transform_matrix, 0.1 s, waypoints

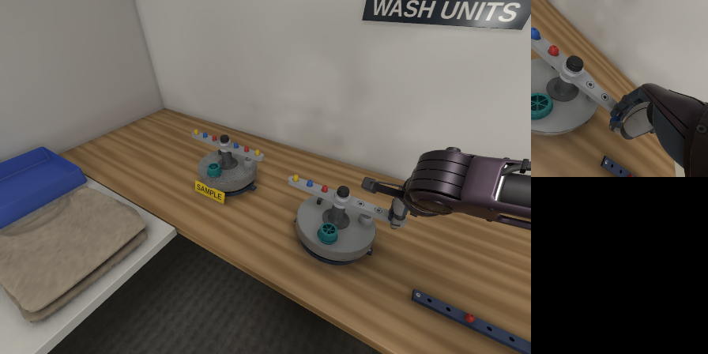R 525 -14 173, -1 0 -100, 100 0 -1, 6, tips 13 30 104, 21 47 105, 5 49 104, -8 36 47, -18 35 42. Base. Camera 124 43 539, 66 40 -63, 52 -85 0
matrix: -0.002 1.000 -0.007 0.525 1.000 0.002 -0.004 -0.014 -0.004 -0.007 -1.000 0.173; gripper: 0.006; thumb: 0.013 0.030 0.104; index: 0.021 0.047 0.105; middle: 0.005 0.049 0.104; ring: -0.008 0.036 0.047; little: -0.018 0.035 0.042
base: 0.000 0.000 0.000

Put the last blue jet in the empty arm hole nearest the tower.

matrix: -0.011 1.000 -0.004 0.560 1.000 0.011 0.002 0.048 0.002 -0.004 -1.000 0.189; gripper: 0.000; thumb: 0.015 0.043 0.100; index: 0.019 0.040 0.103; middle: 0.005 0.043 0.102; ring: -0.008 0.035 0.047; little: -0.018 0.035 0.043
